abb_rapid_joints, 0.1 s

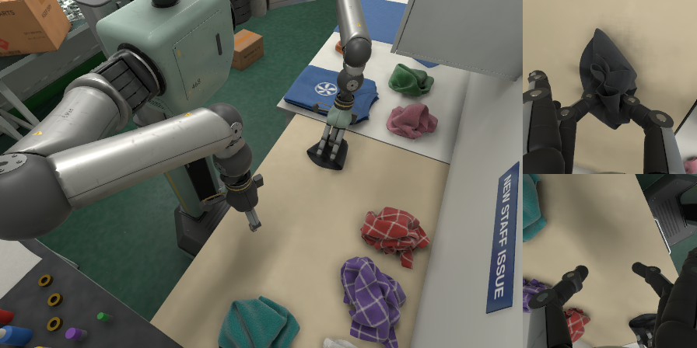R joints 122 54 -120 137 -74 8 20, 383 -245 945, 2 0 -100, -87 50 -2, 59, tips 0 -39 145, 23 100 132, 0 38 147, -23 103 129. L joints 96 48 -111 113 -63 1 66, 473 188 845, 1 -19 -98, -4 98 -19, 2, tips 0 14 143, 23 -86 142, 0 -6 142, -23 -78 145. Torso joints 706. Base. Camera 608 -506 1592, -32 49 -81, 87 49 -4
T_ROB_R: MoveAbsJ [121.8,53.8,-120.3,137.4,-74.0,7.9,20.1], vmax, fine, tool0;
T_ROB_R: g_MoveTo 59.3;
T_ROB_R: Set_thumb [0.0,-39.1,144.9];
T_ROB_R: Set_index [23.0,99.9,131.6];
T_ROB_R: Set_middle [0.0,37.9,146.5];
T_ROB_R: Set_ring [-23.0,102.5,128.9];
T_ROB_L: MoveAbsJ [96.1,48.2,-111.5,113.3,-62.7,1.4,66.2], vmax, fine, tool0;
T_ROB_L: g_MoveTo 2.3;
T_ROB_L: Set_thumb [0.0,13.6,143.1];
T_ROB_L: Set_index [23.0,-86.3,141.8];
T_ROB_L: Set_middle [0.0,-6.4,142.3];
T_ROB_L: Set_ring [-23.0,-77.8,145.4];
Set_torso [706.0];
Set_base [0.0,0.0,0.0];

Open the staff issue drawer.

T_ROB_R: MoveAbsJ [121.7,53.7,-120.4,137.4,-74.0,7.8,20.1], vmax, fine, tool0;
T_ROB_R: g_MoveTo 59.9;
T_ROB_R: Set_thumb [0.0,-39.4,144.9];
T_ROB_R: Set_index [23.0,103.4,128.2];
T_ROB_R: Set_middle [0.0,37.6,146.5];
T_ROB_R: Set_ring [-23.0,102.6,128.9];
T_ROB_L: MoveAbsJ [99.8,45.1,-111.6,114.2,-66.6,3.0,70.4], vmax, fine, tool0;
T_ROB_L: g_MoveTo 0.0;
T_ROB_L: Set_thumb [0.0,-6.5,133.1];
T_ROB_L: Set_index [23.0,-89.1,139.3];
T_ROB_L: Set_middle [0.0,18.2,128.2];
T_ROB_L: Set_ring [-23.0,-78.2,145.2];
Set_base [0.0,0.1,0.0];
